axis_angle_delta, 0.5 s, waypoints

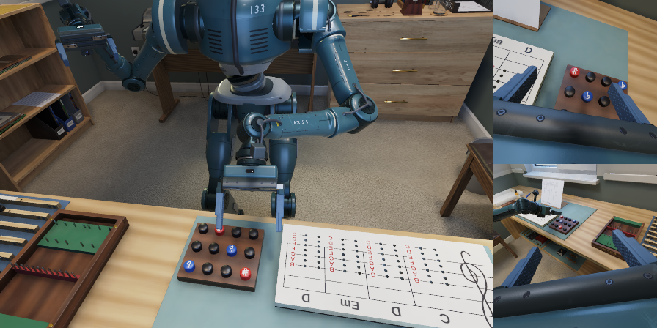R 294 -360 1099, 75 59 -31, 64 -76 10, 110. L 621 99 873, 81 5 -58, 6 -100 0, 110. Base. Camera 1001 184 1349, -76 -16 -63, -16 99 -6

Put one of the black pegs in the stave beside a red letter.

right position: 0.0 0.1 0.0; rotation: -0.82 0.57 0.06 0.1
left position: 0.6 0.0 -2.1; rotation: -0.87 -0.46 -0.20 0.1; gripper: 4.9
base: 0.0 0.0 0.0
